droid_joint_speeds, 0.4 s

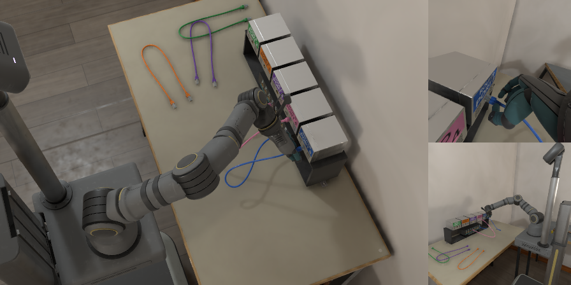R joints 17 56 55 82 86 -85 -18, 614 38 949, 53 -5 -85, -6 -100 1, 7, tips 14 25 91, 15 54 92, 5 37 61. Torso joints 548. Base. Camera 127 -507 2351, 18 41 -89, 94 -35 2

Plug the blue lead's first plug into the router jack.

[-0.02, 0.00, 0.00, -0.01, 0.00, -0.01, 0.00, 1.00, 0.000, 0.009, 0.000, 0.003, -0.017, 0.000, 0.000, 0.000, 0.000, 0.000, 0.000, 0.000, 0.000]
